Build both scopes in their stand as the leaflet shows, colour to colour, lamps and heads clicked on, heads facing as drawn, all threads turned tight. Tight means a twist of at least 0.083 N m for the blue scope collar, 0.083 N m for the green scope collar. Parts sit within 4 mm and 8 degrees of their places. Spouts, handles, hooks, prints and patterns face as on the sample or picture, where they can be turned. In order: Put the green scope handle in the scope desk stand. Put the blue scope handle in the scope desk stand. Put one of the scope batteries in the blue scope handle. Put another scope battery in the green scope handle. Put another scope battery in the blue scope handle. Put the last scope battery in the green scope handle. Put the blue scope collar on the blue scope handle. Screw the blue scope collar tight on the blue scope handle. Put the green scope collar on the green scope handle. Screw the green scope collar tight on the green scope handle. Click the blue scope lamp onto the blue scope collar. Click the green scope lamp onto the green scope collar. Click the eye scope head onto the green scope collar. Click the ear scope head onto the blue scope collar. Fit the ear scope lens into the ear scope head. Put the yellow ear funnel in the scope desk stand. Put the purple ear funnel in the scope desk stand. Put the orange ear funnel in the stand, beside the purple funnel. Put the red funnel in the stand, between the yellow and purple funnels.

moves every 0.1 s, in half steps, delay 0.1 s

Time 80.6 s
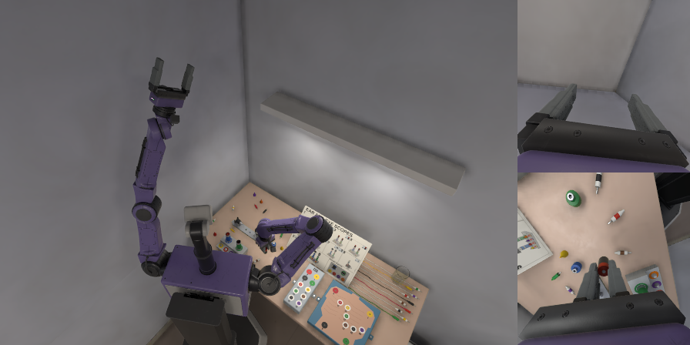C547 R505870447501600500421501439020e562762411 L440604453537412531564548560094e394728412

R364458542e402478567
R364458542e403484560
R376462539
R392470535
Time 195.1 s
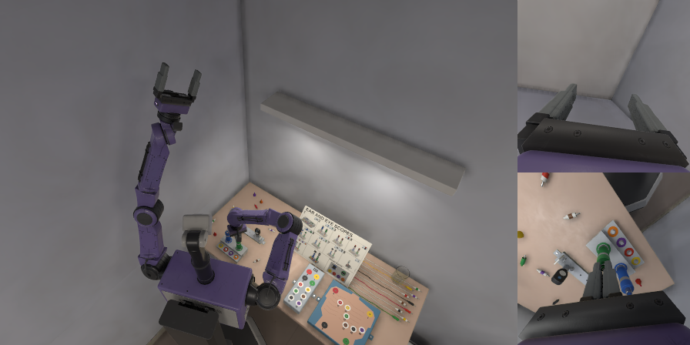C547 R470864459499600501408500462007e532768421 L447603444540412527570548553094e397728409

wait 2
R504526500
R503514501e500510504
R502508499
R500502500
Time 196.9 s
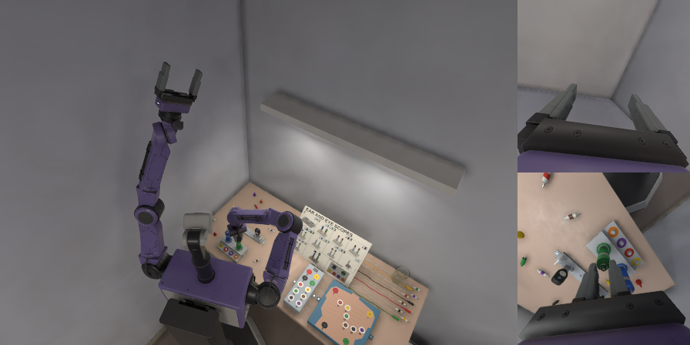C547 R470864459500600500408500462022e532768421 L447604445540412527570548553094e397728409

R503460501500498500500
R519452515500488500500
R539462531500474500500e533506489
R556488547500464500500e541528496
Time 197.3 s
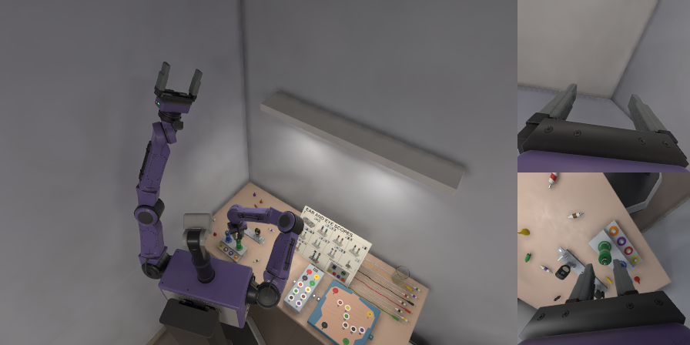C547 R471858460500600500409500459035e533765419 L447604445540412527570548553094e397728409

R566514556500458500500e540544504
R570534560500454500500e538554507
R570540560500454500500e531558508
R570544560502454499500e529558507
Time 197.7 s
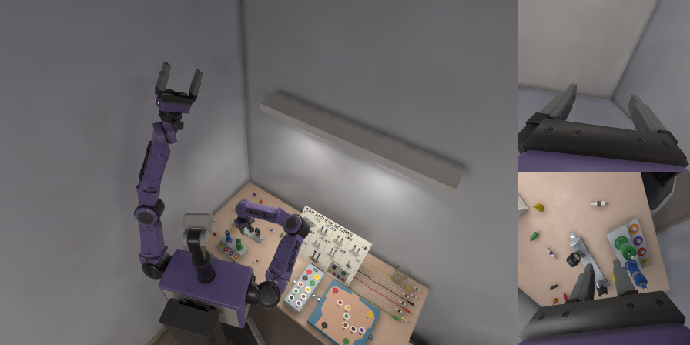C547 R483861470500600499423499436035e541773419 L447604446540412527570548553094e397728409

R569544558502454499500e523558506
R563544555502458499500e517554507
R556540547502464499500e513548507
R540538533502474499500
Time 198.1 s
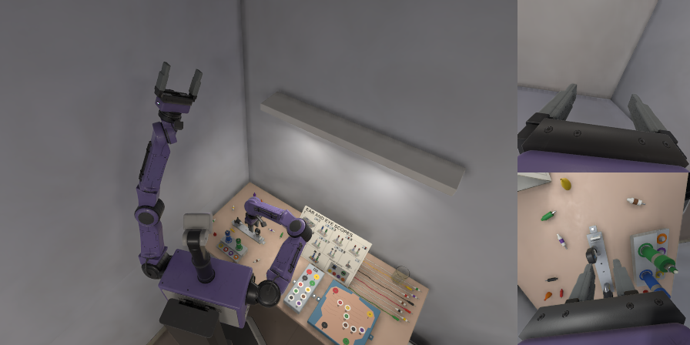C547 R493867478500600500439500421035e544780420 L447604446540412527570548553094e398728409

R525534521500484500500
R510524511500492500500
hold
hold
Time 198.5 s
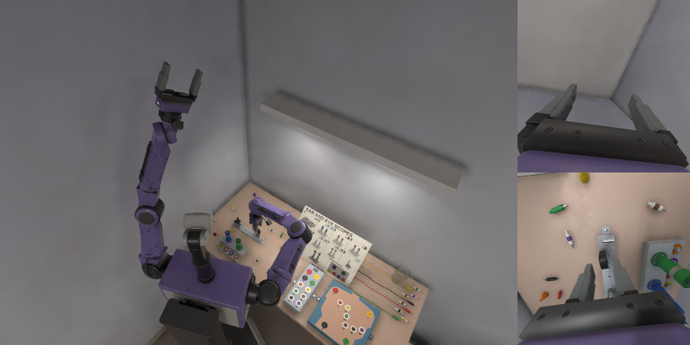C547 R497872482500600500447500415035e545786421 L447604446540412527570548553094e398728409

hold
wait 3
R499514498
R501528497500502500500
R501544497
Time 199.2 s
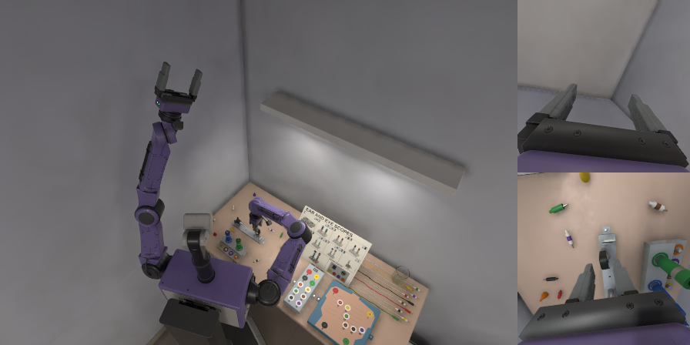C547 R497873482500600500447500415035e545786421 L447604446540412527570548553094e398728409

R500548500
R500542500
R500530500
R500516500
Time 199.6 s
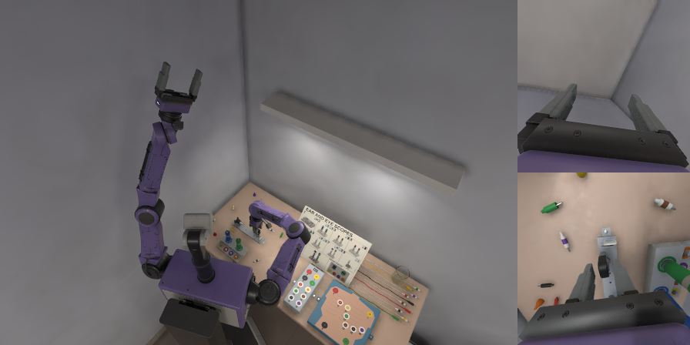C547 R497880482500600500446500416035e544790422 L447604446540412527570548553094e398728409

hold
hold
hold
R500500500500500500465
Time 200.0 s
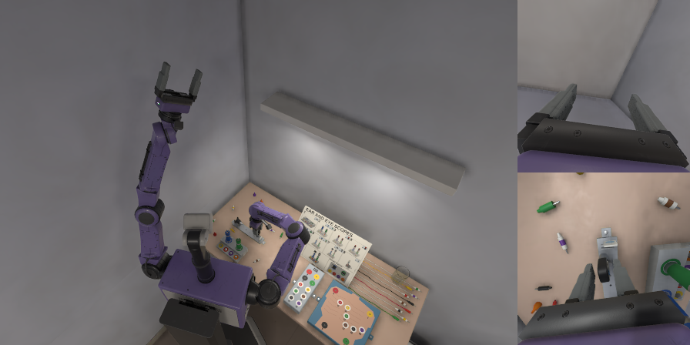C547 R497882482500600500446500416035e544791423 L447604445540412527570548553094e398728409

hold
hold
hold
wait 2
R500480500e507494496
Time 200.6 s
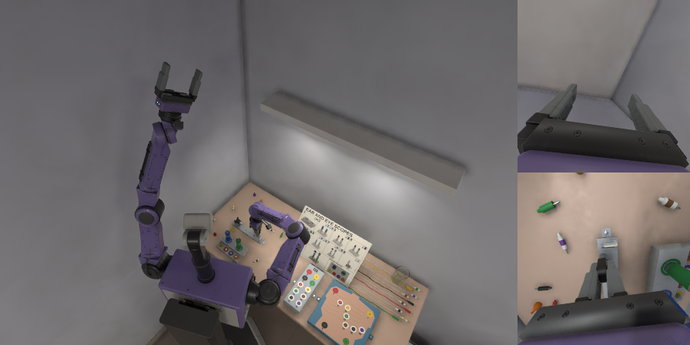C547 R497882482500600500446500416016e544791423 L447604446540412527570548553094e398728409

R498458496e510482493
R487428489e510462488
R474408477500502500500e506446486
R457402462500504500500e501436486
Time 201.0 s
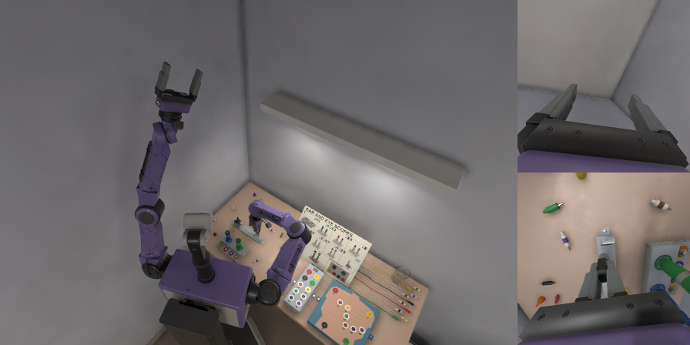C547 R496875481500600500446500416016e545788422 L447604446540412527570548553094e397728409

R442408449500506500500e494436485
R433416441499506498500e487436489
R427422434499506498500e481438490
R424424434497506499500e477440490
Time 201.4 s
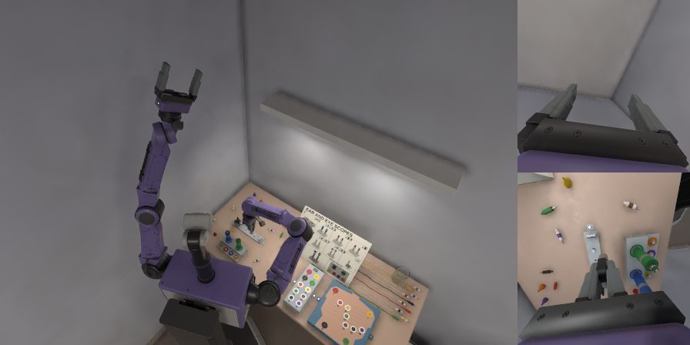C547 R487860473500600501444501417016e545778419 L447604445540412527570548553094e398728409

R424426434498506501500e474442489
R429434438498506501500e474448489
R439446444500506500500e473456492
R455470458
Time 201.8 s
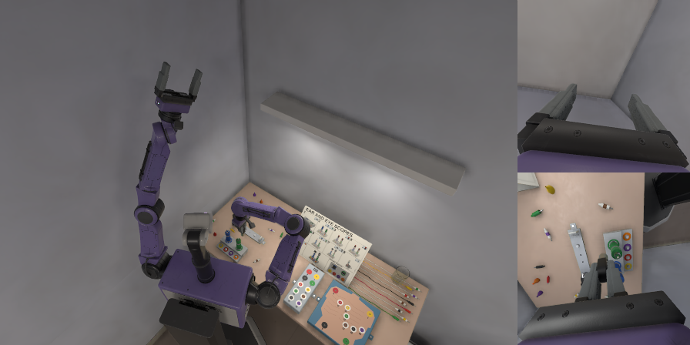C547 R474847462500600500440501420016e540766417 L447604445540412527570548553094e397728409

R471492475
R484502486498502501500
hold
R499502498
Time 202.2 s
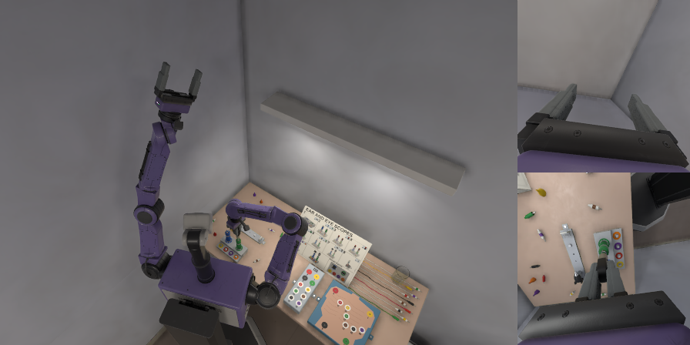C547 R470846458500600500439500420016e538765417 L447604446540412527570548553094e397728410

hold
hold
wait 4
R500504500
R500508500
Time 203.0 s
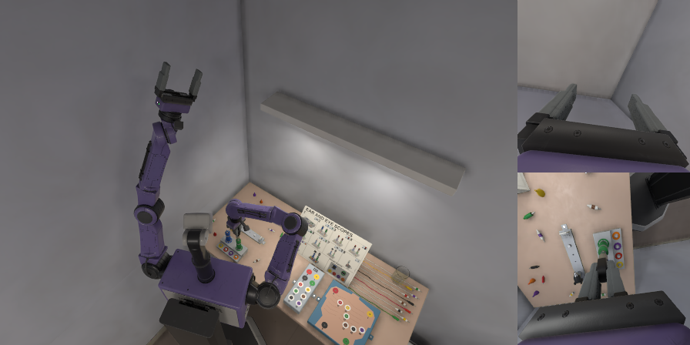C547 R470846458500600500439500421016e538765417 L447604446540412527570548553094e397728410

R500514500
R500518500
R500522500
R500522500
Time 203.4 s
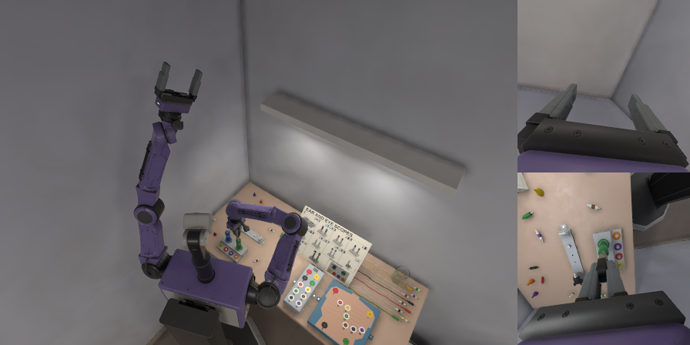C547 R470848458500600500439500421016e538765417 L447604446540412527570548553094e397728410

R500518500
R500514500
hold
hold
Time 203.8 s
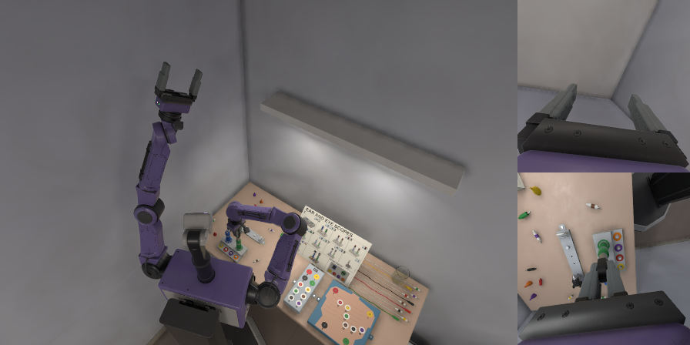C547 R470852459500600500439500421016e537767418 L447604446540412527570548553094e397728410

hold
R500508500
R502514499
R502518499
R502522499
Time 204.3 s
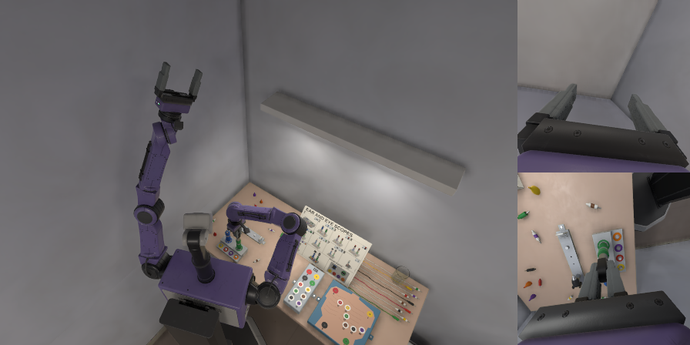C547 R470852458500600500439500421016e537767418 L447604445540412527570548553094e397728410

R503524501
R503528501
Re501518506
R503524501
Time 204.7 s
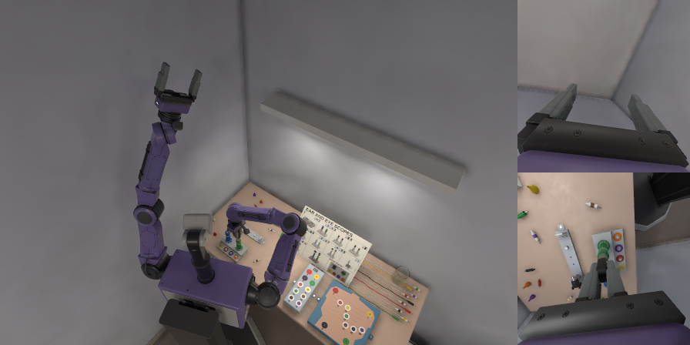C547 R470854458500600500439500421016e537767419 L447604445540412527570548553094e397728410

hold
hold
hold
hold
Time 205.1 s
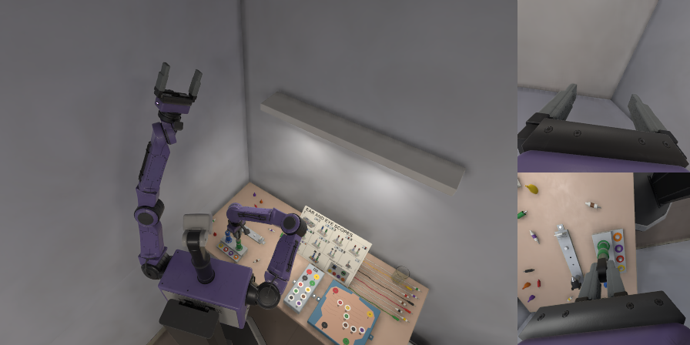C547 R470854458500600500439500421016e537768419 L447604445540412527570548553094e397728409

R503510501
R500500500
R500498500
hold
hold
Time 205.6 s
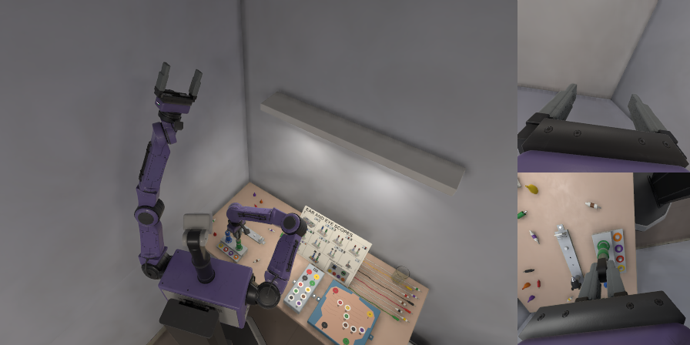C547 R470854458500600500439500421016e537768419 L447604445540412527570548553094e397728409

hold
hold
hold
R500500500500500500519
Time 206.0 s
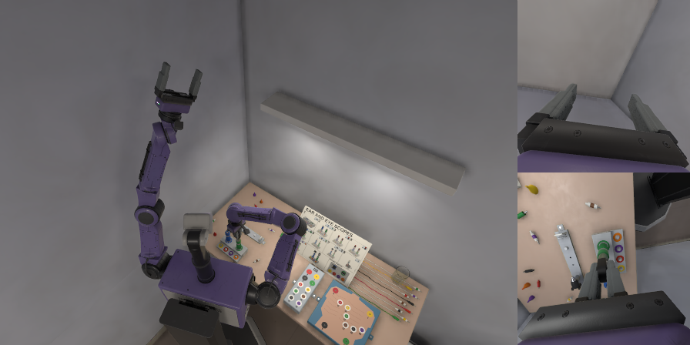C547 R470854458500600500439500421016e537768419 L447604445540412527570548553094e397728409

hold
hold
R500500500
hold
hold
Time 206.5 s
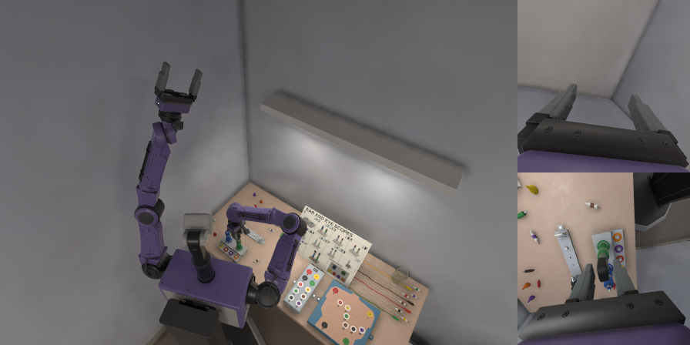C547 R470854458500600500439500421035e537768419 L447604445540412527570548553094e397728409

R500478500500500500510
R499452503
R500426518e500474487
R498420539e492480493
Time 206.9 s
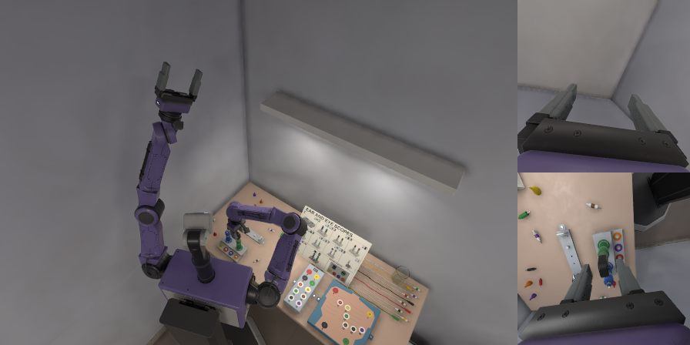C547 R470848459500600500439500421045e537765417 L447604446540412527570548553094e397728409

R496456570e475506513
R494506596e460534535
R493548612e448560548
R495570620e441576551
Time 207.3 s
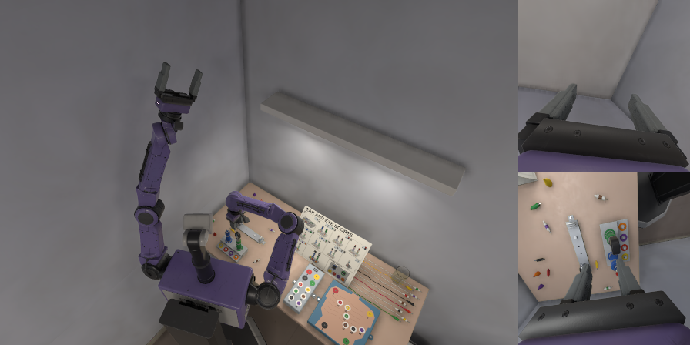C547 R469844470500600500439500421045e534766419 L447604445540412527569548553094e397728409

R494580621e433586549
R494584616e426592544
R494590609e418600537
R496598599e413606528
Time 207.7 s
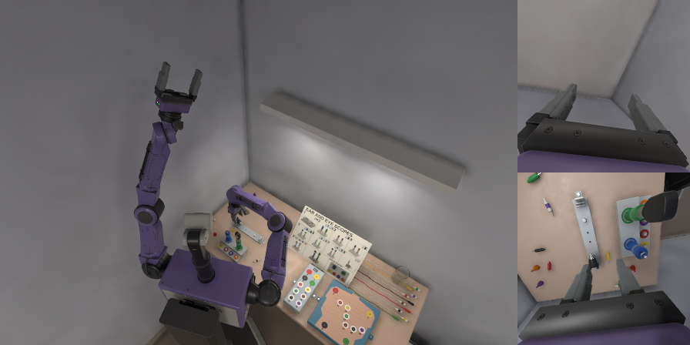C547 R468856489500600499439499421045e523779428 L447604446540412527570548553094e397728409

R497602572 Le504500495
R498600544
R500584521
R500564509
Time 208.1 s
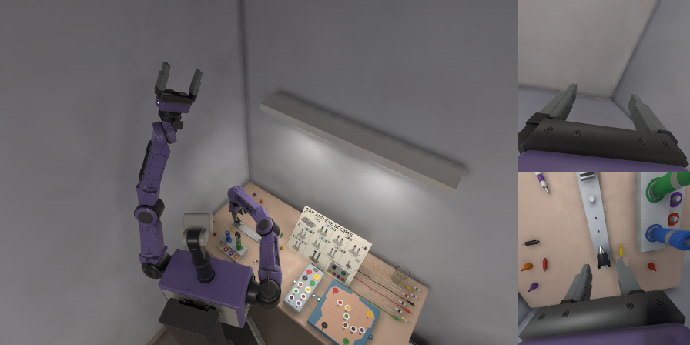C547 R468872501500600499439499421045e510795431 L447604446540412527569548553094e397728409

R502538504
R500520500
hold
hold
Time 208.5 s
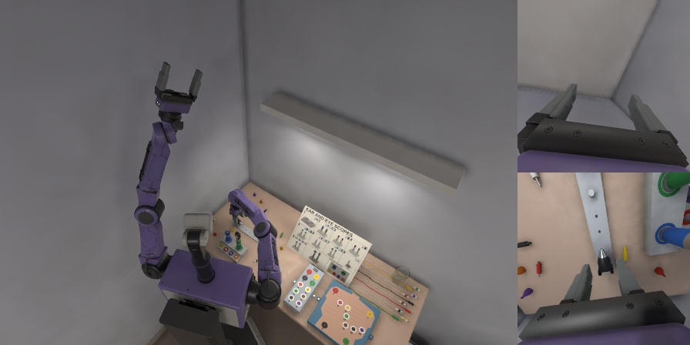C547 R468878501500600500439500421045e507801431 L447604446540412527570548553094e397728409

hold
hold
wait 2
R500514500
R499528498
